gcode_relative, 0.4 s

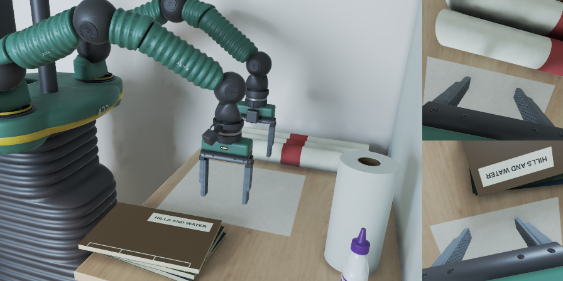R 615 -130 908, 0 0 -100, -100 0 0, 92. L 616 167 908, 0 0 -100, 100 0 0, 92. Base. Camera 845 -984 1392, -28 89 -37, 95 31 3

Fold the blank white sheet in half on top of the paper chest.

T1 G91 G1 X0.5 Y1.3 Z-21.9
T2 G91 G1 X0.4 Y1.6 Z-21.8
